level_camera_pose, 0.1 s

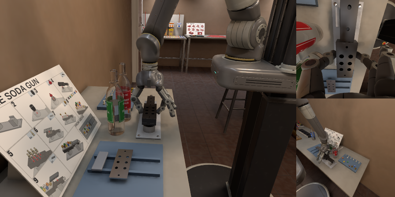R 15 369 765, 2 100 0, 100 -2 -5, 51, tips 0 -38 175, 30 108 170, 0 37 178, -30 95 176. Base. Camera 451, 1 39 92, 100 -2 0
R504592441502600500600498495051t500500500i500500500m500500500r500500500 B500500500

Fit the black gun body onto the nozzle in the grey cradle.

R504590442502600500600498495055t500497500m500502500
